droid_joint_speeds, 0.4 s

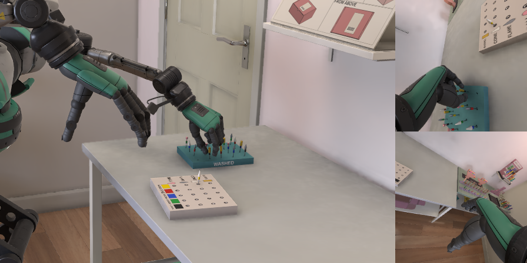R joints 69 130 -32 123 119 -65 9, 370 -419 294, 0 0 -100, 100 0 0, 96, tips 15 -12 123, 21 106 124, 4 106 125, -13 107 122, -28 104 102. L joints 96 65 -91 107 61 -45 7, 605 247 43, 24 23 -94, -77 64 -4, 5, tips 15 -32 124, 15 -62 126, 6 -43 74, -10 -40 66, -22 -40 59. Torso joints 160. Camera 438 -1421 614, 8 95 -30, 100 -7 4

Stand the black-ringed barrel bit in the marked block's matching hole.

[0.00, 0.00, 0.00, 0.00, 0.00, 0.00, 0.00, 0.00, 0.000, 0.000, 0.000, 0.000, 0.000, 0.000, 0.000, 0.000, 0.000, 0.000, 0.000, 0.000, 0.000, 0.000, 0.000, -0.01, 0.00, 0.00, 0.00, -0.01, 0.00, 0.00, 0.99, 0.000, -0.012, 0.000, 0.002, 0.017, 0.000, 0.000, 0.000, 0.000, 0.000, 0.000, 0.000, 0.000, 0.000, 0.000, 0.000]
